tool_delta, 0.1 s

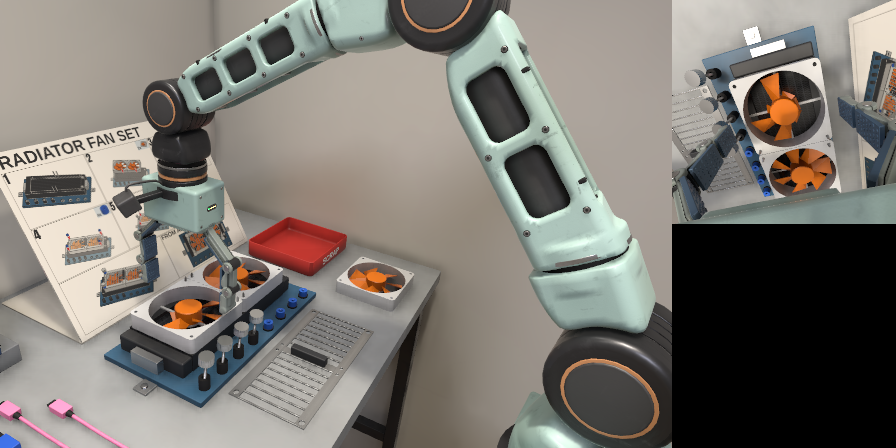R -185 417 616, 0 100 0, -90 0 44, 134. Base. Camera 505, 4 42 91, 100 -9 0

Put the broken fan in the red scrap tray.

R500500515500500500500
